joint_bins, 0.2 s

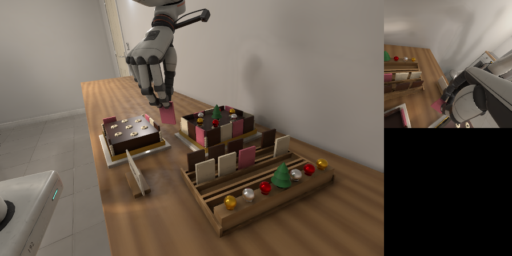R joints -22 22 81 -71 142 100, 524 107 982, 2 -1 -100, -69 -72 -1, 2, tips 21 54 176, 34 77 178, 9 76 178, -15 61 79, -31 59 72. Torso joints 395. Camera 438 -406 1121, 27 87 -41, 94 -33 -6

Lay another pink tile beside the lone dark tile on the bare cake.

120 116 147 148 128 163 0 128 128 128 128 128 128 128 128 128 128 128 128 128 128 128 128
